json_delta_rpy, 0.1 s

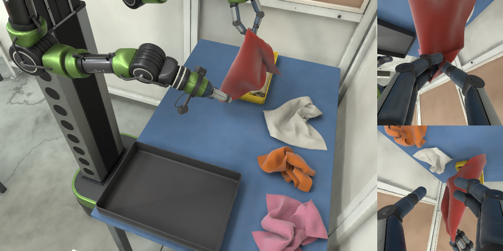R 530 -107 299, 44 57 -69, -88 41 -23, 44, tips 0 -31 145, 12 31 147, -12 29 147. L 558 88 398, 46 -33 -82, 81 54 24, 0, tips 0 5 146, 12 -4 146, -12 -5 148. Base. Camera 678 -722 892, -24 61 -75, 93 37 0

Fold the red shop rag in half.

{"right": {"position": {"x": -4.3, "y": -2.5, "z": -2.2}, "rotation": {"roll": 0.9, "pitch": 0.8, "yaw": -0.3}, "grip": 0.34}, "left": {"position": {"x": 0.6, "y": -1.7, "z": 4.1}}}
